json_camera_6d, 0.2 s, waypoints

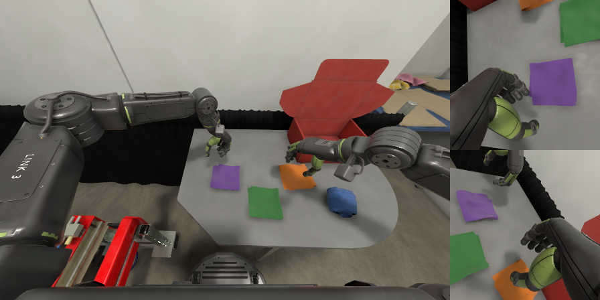R 236 51 487, -5 61 79, -58 -67 47, 50, tips 15 14 125, 21 79 125, 4 79 125, -13 80 122, -28 81 110. L -40 14 593, -37 74 57, -83 2 -56, 45, tips 15 -17 124, 21 -77 125, 4 -78 125, -13 -77 122, -27 -80 109. Base. Head 0 48. Camera 1359, 0 -67 -74
{"right": {"position": [0.236, 0.051, 0.487], "rotation": [-0.816, 0.433, -0.383, -0.576, -0.667, 0.472], "gripper": 0.050, "thumb": [0.015, 0.014, 0.125], "index": [0.021, 0.079, 0.125], "middle": [0.004, 0.079, 0.125], "ring": [-0.013, 0.080, 0.122], "little": [-0.028, 0.081, 0.110]}, "left": {"position": [-0.040, 0.014, 0.593], "rotation": [0.423, 0.674, -0.605, -0.828, 0.018, -0.560], "gripper": 0.045, "thumb": [0.015, -0.017, 0.124], "index": [0.021, -0.077, 0.125], "middle": [0.004, -0.078, 0.125], "ring": [-0.013, -0.077, 0.122], "little": [-0.027, -0.080, 0.109]}, "base": [0.000, 0.000, 0.000], "head": [-0.001, 0.837]}

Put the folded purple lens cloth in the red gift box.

{"right": {"position": [0.236, 0.051, 0.487], "rotation": [-0.816, 0.433, -0.383, -0.576, -0.667, 0.472], "gripper": 0.049, "thumb": [0.015, 0.015, 0.125], "index": [0.021, 0.078, 0.125], "middle": [0.004, 0.079, 0.125], "ring": [-0.013, 0.080, 0.122], "little": [-0.028, 0.082, 0.110]}, "left": {"position": [-0.004, 0.027, 0.592], "rotation": [0.318, 0.703, -0.636, -0.851, -0.083, -0.518], "gripper": 0.046, "thumb": [0.015, -0.017, 0.124], "index": [0.021, -0.077, 0.125], "middle": [0.004, -0.078, 0.125], "ring": [-0.013, -0.078, 0.122], "little": [-0.027, -0.080, 0.109]}, "base": [0.000, 0.000, 0.000], "head": [-0.001, 0.837]}
